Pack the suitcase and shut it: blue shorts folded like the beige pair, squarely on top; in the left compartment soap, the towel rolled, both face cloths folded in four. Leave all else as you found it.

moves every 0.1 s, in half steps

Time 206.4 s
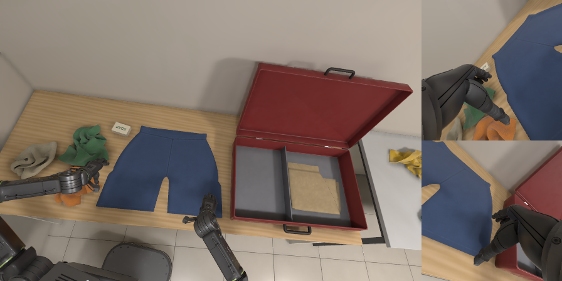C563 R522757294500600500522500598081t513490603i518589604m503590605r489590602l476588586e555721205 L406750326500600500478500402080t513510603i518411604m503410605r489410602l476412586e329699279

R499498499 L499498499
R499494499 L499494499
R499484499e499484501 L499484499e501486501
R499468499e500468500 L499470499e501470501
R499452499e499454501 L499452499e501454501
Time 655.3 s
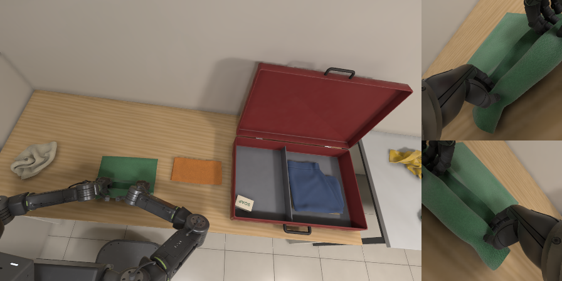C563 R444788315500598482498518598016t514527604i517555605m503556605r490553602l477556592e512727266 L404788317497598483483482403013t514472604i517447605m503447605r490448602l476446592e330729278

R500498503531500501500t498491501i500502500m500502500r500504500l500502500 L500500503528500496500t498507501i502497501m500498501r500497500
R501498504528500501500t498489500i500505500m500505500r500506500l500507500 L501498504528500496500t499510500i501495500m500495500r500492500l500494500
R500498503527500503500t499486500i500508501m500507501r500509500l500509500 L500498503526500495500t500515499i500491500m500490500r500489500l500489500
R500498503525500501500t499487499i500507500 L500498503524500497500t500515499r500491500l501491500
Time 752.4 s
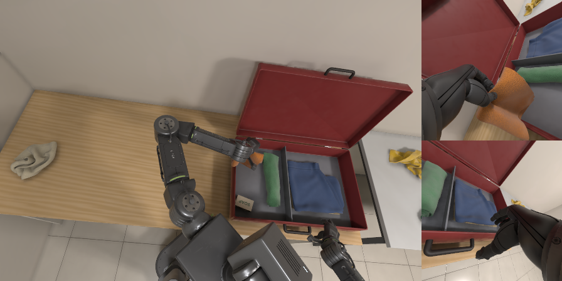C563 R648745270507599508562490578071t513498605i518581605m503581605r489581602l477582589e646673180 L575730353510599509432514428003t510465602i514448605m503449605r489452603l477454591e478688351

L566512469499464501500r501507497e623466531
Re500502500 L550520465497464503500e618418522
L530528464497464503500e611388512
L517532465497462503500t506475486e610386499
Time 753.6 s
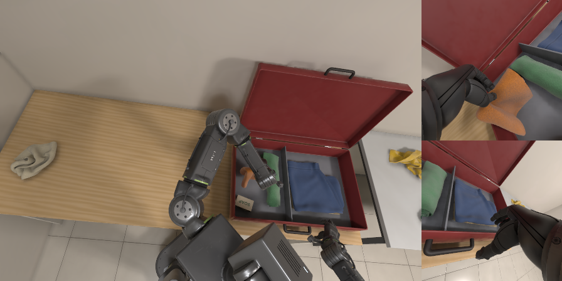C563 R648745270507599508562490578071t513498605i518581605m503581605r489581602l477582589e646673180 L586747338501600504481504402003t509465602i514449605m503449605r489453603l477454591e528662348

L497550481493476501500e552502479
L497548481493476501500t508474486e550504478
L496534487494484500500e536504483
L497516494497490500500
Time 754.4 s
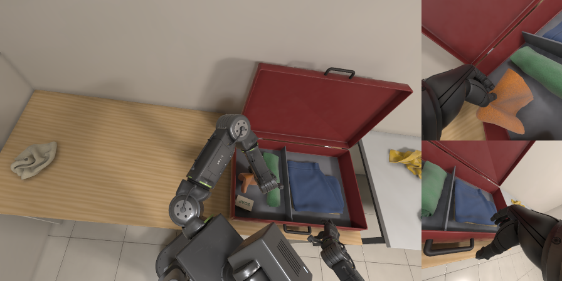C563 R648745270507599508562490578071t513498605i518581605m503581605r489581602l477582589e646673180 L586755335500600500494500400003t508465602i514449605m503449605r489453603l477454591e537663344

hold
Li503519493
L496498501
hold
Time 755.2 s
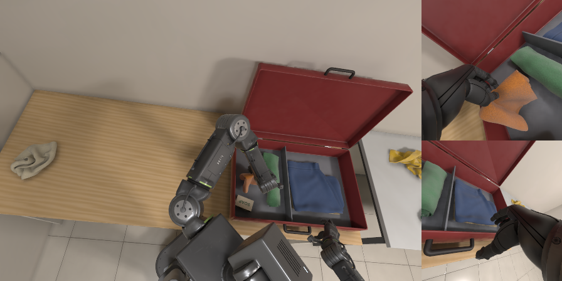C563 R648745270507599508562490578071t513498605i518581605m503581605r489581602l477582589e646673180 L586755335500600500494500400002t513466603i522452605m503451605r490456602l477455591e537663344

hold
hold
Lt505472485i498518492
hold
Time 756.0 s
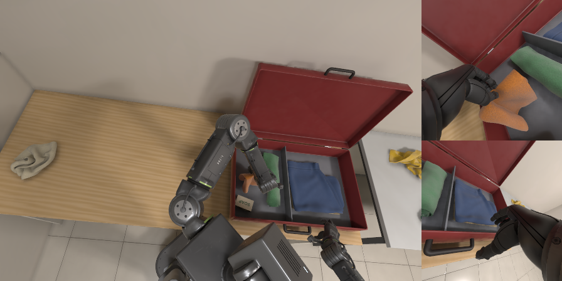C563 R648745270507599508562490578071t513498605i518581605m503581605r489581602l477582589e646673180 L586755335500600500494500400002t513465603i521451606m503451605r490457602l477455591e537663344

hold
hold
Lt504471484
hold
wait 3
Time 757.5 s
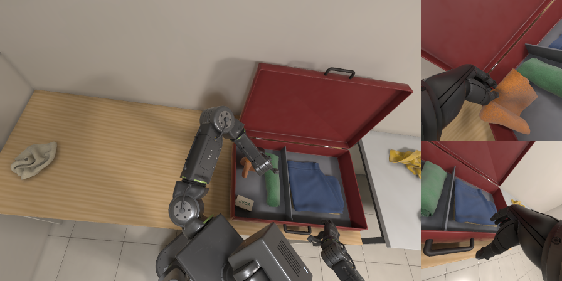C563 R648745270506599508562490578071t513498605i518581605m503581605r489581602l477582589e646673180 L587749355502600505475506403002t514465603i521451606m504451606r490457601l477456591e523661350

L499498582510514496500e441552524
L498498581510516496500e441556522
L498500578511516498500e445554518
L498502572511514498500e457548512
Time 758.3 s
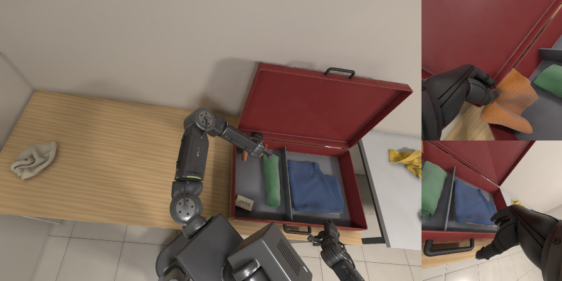C563 R648745270507599508562489578071t513498605i518581605m503581605r489581602l477582589e646673180 L587751376505599513463514408001t514465603i521451606m504451606r490457601l477456591e508676355

L499520499499500499500
L498522489497500500500
L498522477496500501500
L497524467494500503500
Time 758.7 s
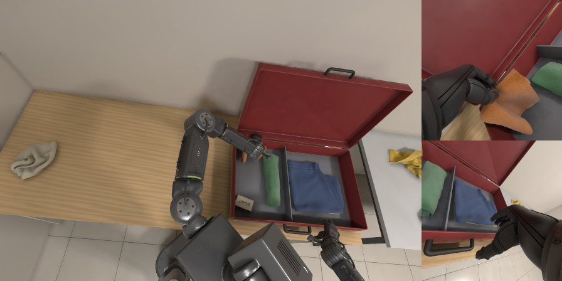C563 R648745270507599508562490578071t513498605i518581605m503581605r489581602l477582589e646673180 L587755374504599511463512408001t514465603i521451606m504451606r490458601l477456591e509678355

L496522460
L496522457496500501500
L496520455496500501500
L496520455494500503500
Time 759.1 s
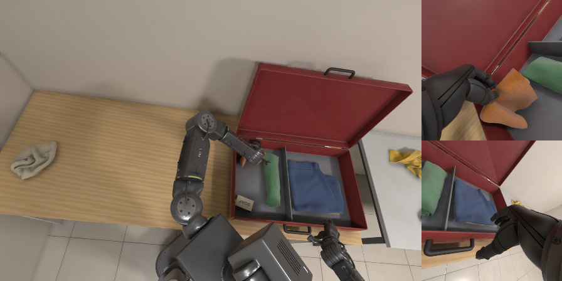C563 R648745270507599508562490578071t513498605i518581605m503581605r489581602l477582589e646673180 L587759368503600509464509407001t514465603i521451606m504451606r490458601l477456591e510680355

L496520455
L498520453494500503500
L496522452e517510498
L496524452496500501500e521510497
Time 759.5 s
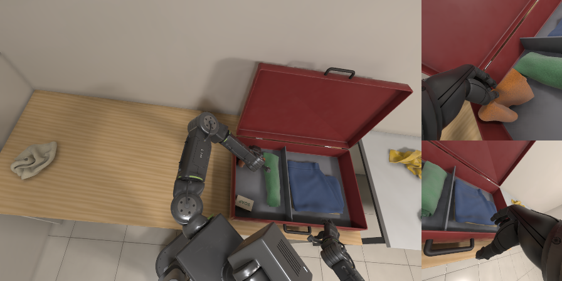C563 R648745270507599508562490578071t513498605i518581605m503581605r489581602l477582589e646673180 L586762360502600506463506407001t514465603i521451606m504451606r490458601l477456591e512682354

L496528452493500501500
L496530452493500501500
L495534450491500502500
L495536450493500504500
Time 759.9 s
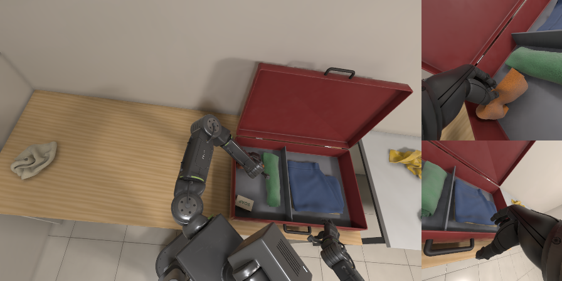C563 R648745270507599508562490578071t513498605i518581605m503581605r489581602l477582589e646674180 L586767352501600502464503407001t514465604i521451606m504451606r490458601l477456591e515684354

L495538450493500504500
L495538450491500502500
L495538450491502502500e530516491
L496538452491502502500e534512490
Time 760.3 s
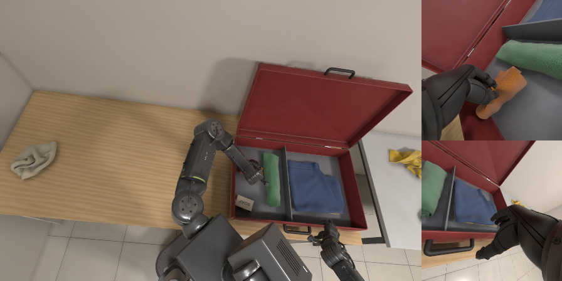C563 R648745270507599508562490578071t513498605i518581605m503581605r489581602l477582589e646674180 L585774344499600498463498407001t514465604i521451606m504451606r490458601l477456591e519688353

L498536453
L496536455493500504500
L496534455491500502500
L495534456491500502500
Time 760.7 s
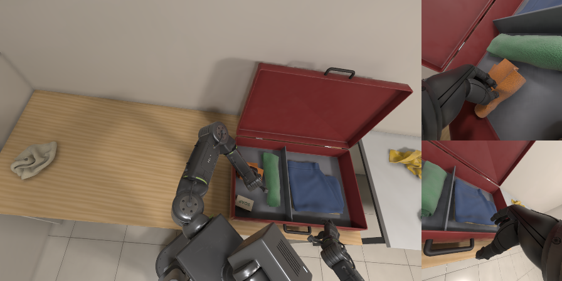C563 R648745270507599508562490578071t513498605i518581605m503581605r489581602l477582589e646674180 L585780337497600494463494407001t514465604i521451606m504451606r490458601l477456591e524691351

L496532457491500502500i496519491
L496532457491500502500
L496528460491500502500i497520491
L496524460
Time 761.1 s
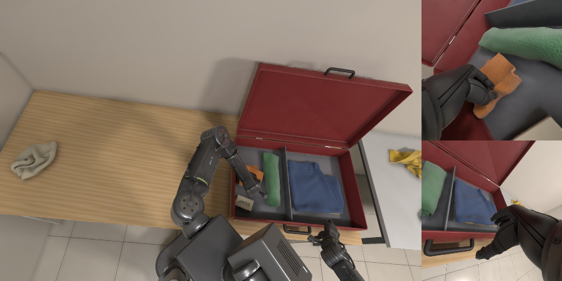C563 R648745270507599508562490578071t513498605i518581605m503581605r489581602l477582589e646674180 L584785330496599490463489408001t512465603i516451606m504451606r490458601l477456591e526695349

L497520462494500503500
L496518463
L495514474496500501500
L496508484e510500496
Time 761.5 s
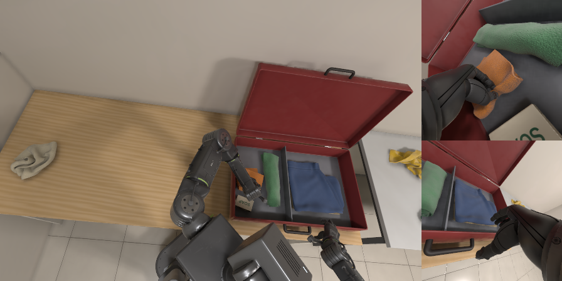C563 R648745270507599508562490578071t513498605i518581605m503581605r489581602l477582589e646674180 L584787325495599488463487408001t512465603i516451606m504451606r490458601l477456591e528698348

L497504494e506500497
Le506498497
hold
hold
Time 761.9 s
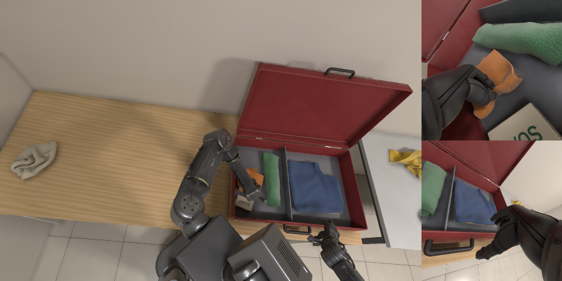C563 R648745270507599508562490578071t513498605i518581605m503581605r489581602l477582589e646673180 L584787324495599487463486408001t512465603i516451606m504451605r490458601l477456591e529698348

L497502500500498500500t504475487i500517493m500507496r500499500l500499501
L497502500500496500500t502491495i501506497m500500498r500492501l499493501
L497502500500494500500t501510500i502493499m500491499r500487501l499486501
L499502501499494501500t501517501i502489499m500488500r500485501l500484500
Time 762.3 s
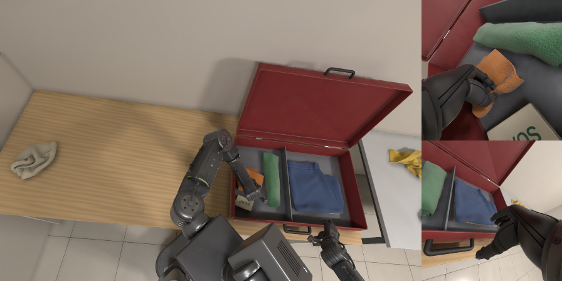C563 R648745270507599508562490578071t513498605i518581605m503581605r489581602l477582589e646673180 L584788324495599487465486407009t513470603i517448605m504447604r490450602l476447593e529698348

L497500503500494500500t500518501i501488500m500488501l501488499
L497500503500494500500t499514500i500489500m500491501r500492500
L497496503500494500500t500504500m500493500l501497499
L497494503500494500500i500494500m499495500r500496500l500498500
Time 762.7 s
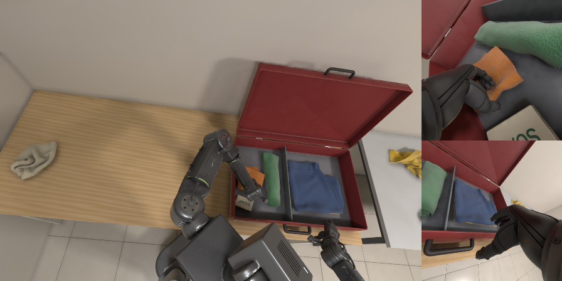C563 R648745270507599508562490578071t513498605i518581605m503581605r489581602l477582589e646673180 L584787325495599487468486406034t513484604i518437604m504437604r490440602l477438592e529698347

L500486503t500501501i500493501m499493501r500496500l500496500
L499478501501496499500
L499470501504498499500t500501500
L497464503i500501500m500501500
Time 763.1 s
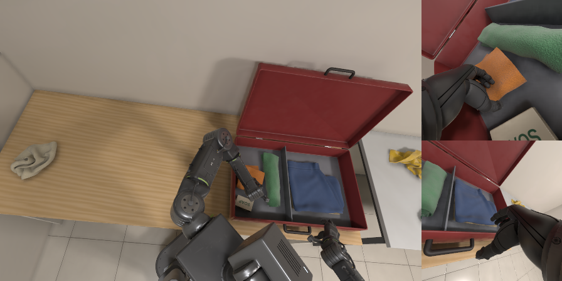C563 R648745270507599508562490578071t513498605i518581605m503581605r489581602l477582589e646673180 L584784325496599488470487405041t513485605i518431605m503431606r490436602l477435592e529697348

L497460503504500499500i500504500m500504500e505464506
L496458504504500499500t500502500i500503500m501502500r500497500l500498500e511450506
L495454507506500497500e513446505
L494450508507500499500l500498500e510444505
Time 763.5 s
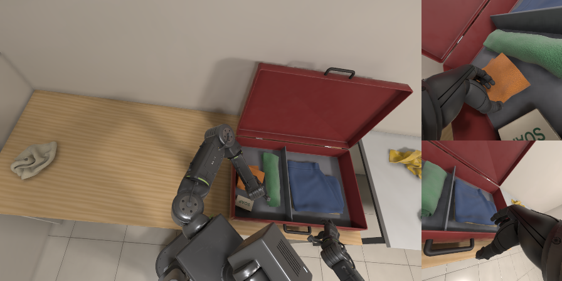C563 R648745270507599508562490578071t513498605i518581605m503581605r489581602l477582589e646673180 L584777326497600491470490405039t513486604i518435605m504434606r490434602l477433592e530691349

L492446512509500498500e504444504
L491444514509500498500e503442503
Re501496504 L491442514509500498500e501440501
L492442515509500498500e500438500
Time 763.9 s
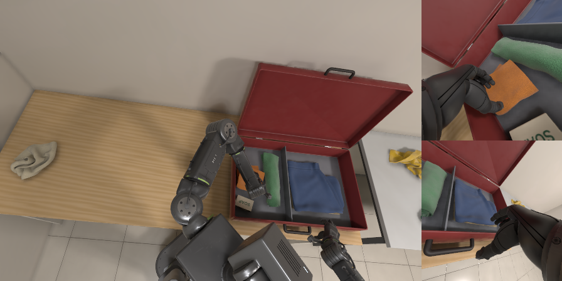C563 R648745270507599508562490578071t513498605i518581605m503581605r489581602l477582589e646673180 L583768328499600495470495405040t513487604i518435605m504434606r490434602l477432592e530681350

L492442515509500498500e499440499
L491444514509500498500m500501500e497440497
L493458510e497458497
Le500476497
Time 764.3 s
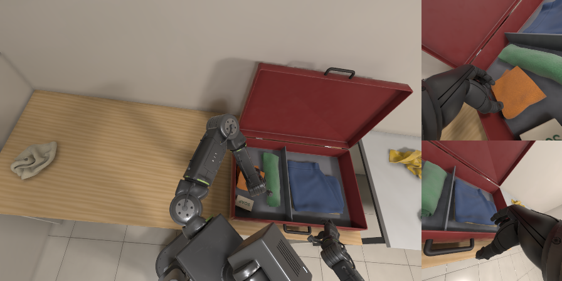C563 R648745270507599508562490578071t513498605i518581605m503581605r489581602l477582589e646674180 L582760331501600499470500405039t513487605i518435605m504435606r490434602l477432592e529672349

L497492503501500501500
hold
hold
hold
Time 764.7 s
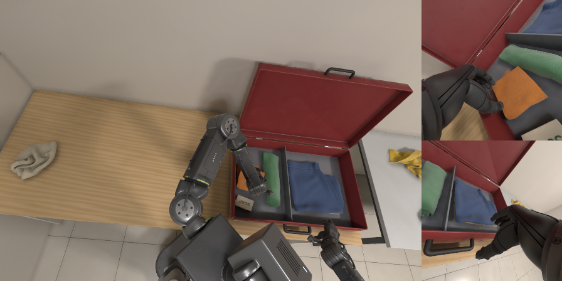C563 R648745270507599508562490578071t513498605i518581605m503581605r489581602l477582589e646674180 L582760331500600500470500405039t513487605i518435605m504435606r490434602l477432592e530671349

L501506518501500504500t500497500i500502500m500501500r500503500l500503500
L503516538502502509500t501487498i500507499m500504499
L503522554504502513500t500496500i500502500m500501500
L505526558505504514500t501487498i500507499m500505499
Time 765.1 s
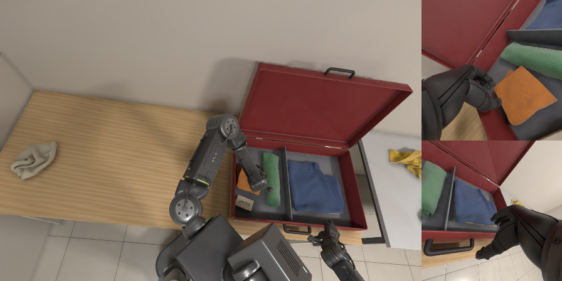C563 R648745270507599508562490578071t513498605i518581605m503581605r489581602l477582589e646674180 L583762337495600501469499405029t513479604i518439605m504437605r490436602l477435592e529671349

L506526560505504514500t500505501i500498500m499500500e509506498
L506526560507504513500e514506495
L506526557507504513500t499508501
L505526553507502513500m500499500
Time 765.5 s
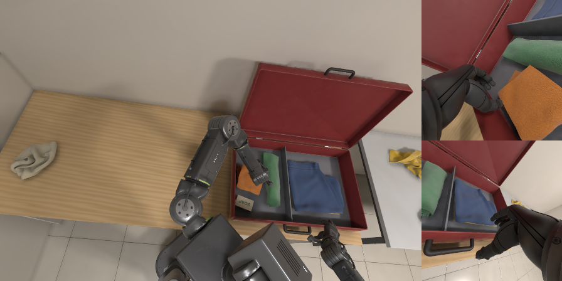C563 R648745270507599508562490578071t513498605i518581605m503581605r489581602l477582589e646674180 L584767347487599504467500406033t513483605i518437605m503437605r490436602l477435592e531673349

L504526545505502512500
L503526538504500510500
L503528530502500509500
L503528524504500507500e507534499
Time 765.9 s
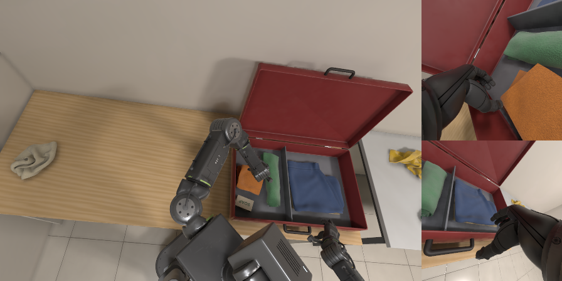C563 R648745270507599508562490578071t513498605i518581605m503581605r489581602l477582589e646674180 L584771353481598506467499406034t513484605i518437605m503437605r490436602l477435592e533675348

L503530521503500506500
L502530520503500506500
L499530520503500506500
L501528518503500506500
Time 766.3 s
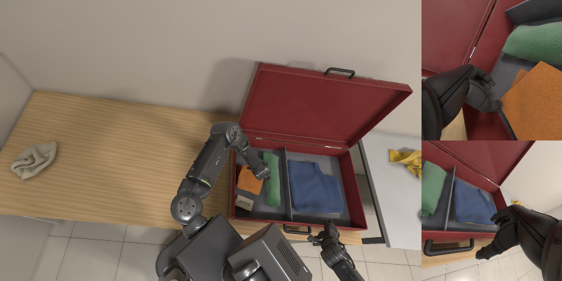C563 R648745270507599508562490578071t513498605i518581605m503581605r489581602l477582589e646673180 L585776356477597508467500406034t513484605i518437605m503437605r490436602l477435592e534681348

L499520514
hold
hold
hold
hold
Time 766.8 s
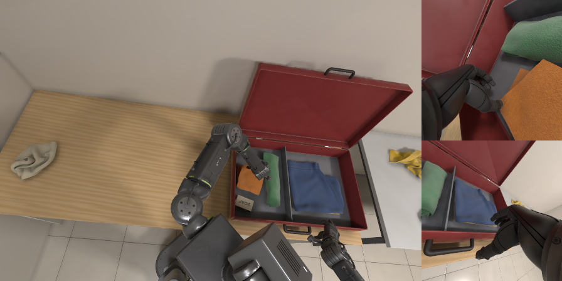C563 R648745270507599508562490578071t513498605i518581605m503581605r489581602l477582589e646673180 L585778358476597508467500406034t513484605i518437605m503437605r490436602l477435592e535683347

L507500493496492496500t500506500i500495500m500495500r500495500l500494500
L517502489490484493500t500511500i500489500m500489500r500489500l500491500
L526504487486478488500t500516500i500484500m500484500r500485500l500485498
L526504487485476487500t500515500i500486500m500485500r500487500l500487497
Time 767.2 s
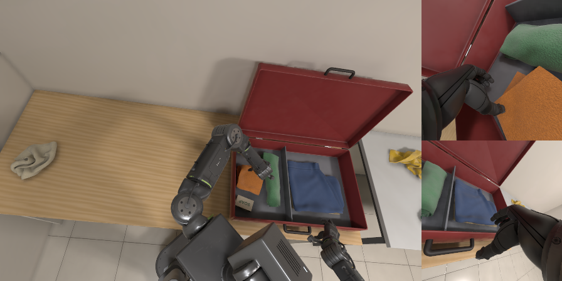C563 R648745270507599508562490578071t513498605i518581605m503581605r489581602l477582589e646673180 L588779356479598501475496403059t512496605i518425605m503425605r490424602l477423591e536684347

L527504486484476485500i500491500r500491500
L526504487484476485500i500496500r500495500
L527502486484474485500
L527502486484474485500
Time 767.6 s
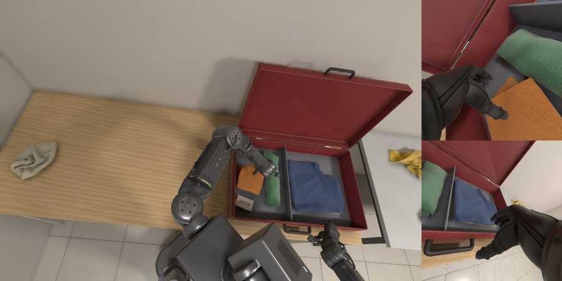C563 R648745270507599508562490578071t513498605i518581605m503581605r489581602l477582589e646673180 L593780354488599490488488401073t512503605i518418605m503418605r490418602l477418589e536686346

L527504486482474487500
L526504487484476488500
L523508487485476487500
L520510487485476487500
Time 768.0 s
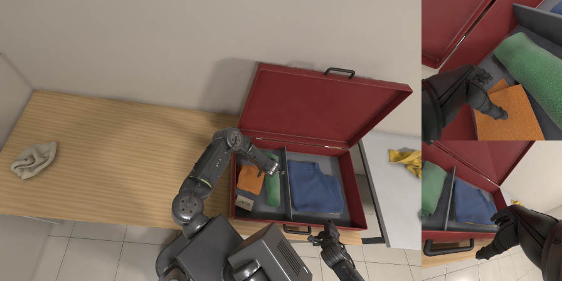C563 R648745270507599508562490578071t513498605i518581605m503581605r489581602l477582589e646673180 L598781351497598480501480402073t512503605i518418605m503418605r490418602l477418589e537689346

L516514491489482488500
L512520492
L504524496
L501526499
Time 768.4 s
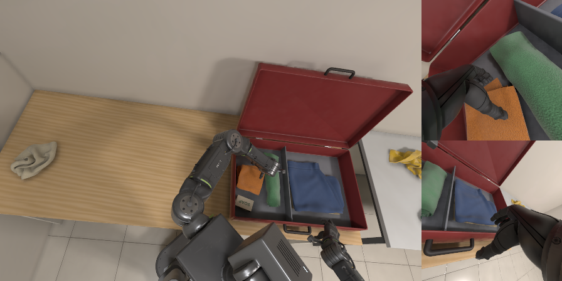C563 R648745270507599508562490578071t513498605i518581605m503581605r489581602l477582589e646673180 L600784350502597476506476403073t512503605i518418605m503418605r490418602l477418589e538692345

L499524499500500500500
L497522500
L497518500
L497516500
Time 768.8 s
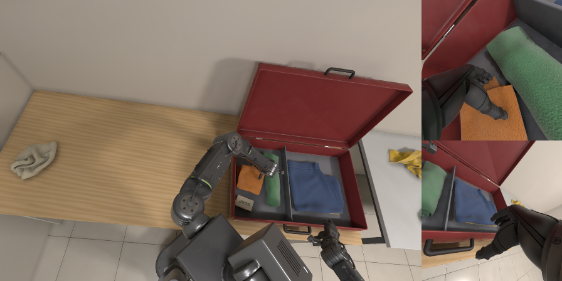C563 R648745270507599508562490578071t513498605i518581605m503581605r489581602l477582589e646673180 L600788350502597475506475403073t512503605i518418605m503418605r490418602l477418589e539695344

hold
hold
hold
hold
L499504499503500500500t500499500m500501501r500501500
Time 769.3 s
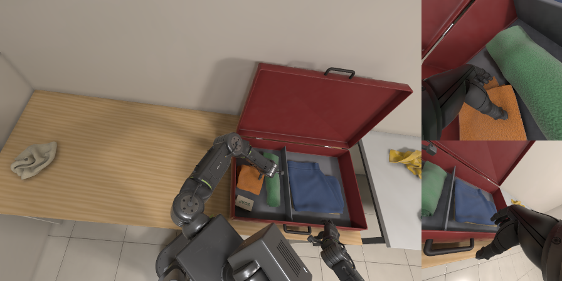C563 R648745270507599508562490578071t513498605i518581605m503581605r489581602l477582589e646673180 L600789350502597476506476403072t512503605i518419605m503418605r490418602l477418589e539696343

L497506500506502500500t500498500i500503500m500503501r500503500l500501501
L497506500506504500500t500494501i500504501r500507500l500505502
L496506501t501480501i500511501m501506500
L494504503500506500500t502468498i500517501m501509500r500505500l500504502e504498499
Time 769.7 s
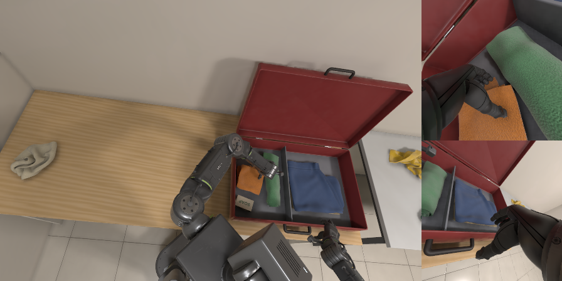C563 R648745270507599508562490578071t513498605i518581605m503581605r489581602l477582589e646673180 L600789350501598479505479402063t513497605i517422606m503421605r490423602l477422591e540696343

L496504504497506500500t502468496i500517500m501510500
L494504505496508498500t502475493i500515498m500510499r500505500l500505501
L495502507494508500500t501482492i500516496m500514498r500507500l499505501
L494502508494508500500t500496497i500507498m500508499r500505500l499502500
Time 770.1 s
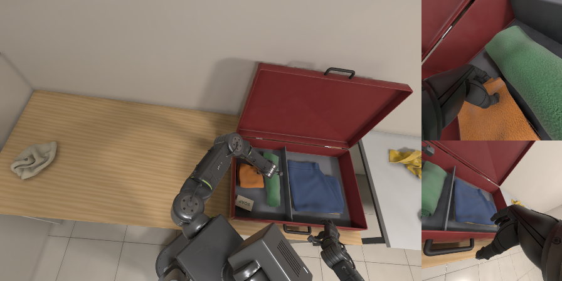C563 R648745270507599508562490578071t513498605i518581605m503581605r489581602l477582589e646673180 L600789351500598478501478402017t514467601i518440605m504434604r490429602l477429593e539695343

L495500507494508500500t499509502i500500499m500504501r500506500l500504499
L495500507494510500500t498523504i500489501m500493502r500499500l500498499
L495500507494512500500t498517504i500494501m500499501r500504500l500504499
L495500507494512500500t498520502i500491501m500493501r500498500l499497499
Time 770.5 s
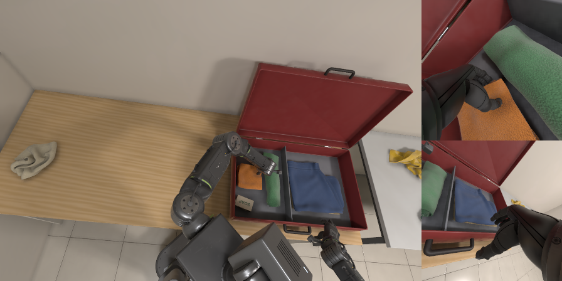C563 R648745270507599508562490578071t513498605i518581605m503581605r489581602l477582589e646673180 L600789352499597475495475403035t513483604i518436605m504435605r490432602l477431592e538695344

L495500507494512500500t499510500i500497500m499497500r500502500l499500499
L495502507494512500500t499509499i500496500m499495500r500499500l500498499
L495502507494512500500i500496500
Lt500501500i500499500m500498501r500501500l500502500
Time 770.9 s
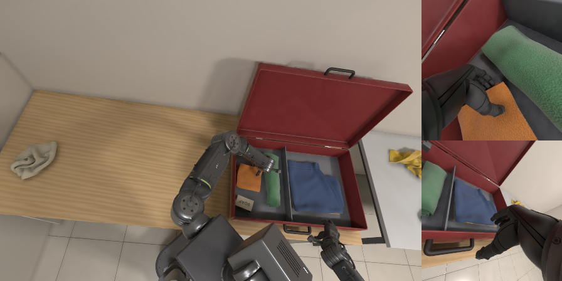C563 R648745270507599508562490578071t513498605i518581605m503581605r489581602l477582589e646673180 L599789353497596472489472405048t512494604i517434605m503434604r490433602l477431591e536695345

L494502503497506500500t501490500i500503500m500501500r500507500l500507500
L496502501t502479498i500508499m501504500
Lt502471495i500513498m500506499
Lt501480496m500506499r500504500l500504500
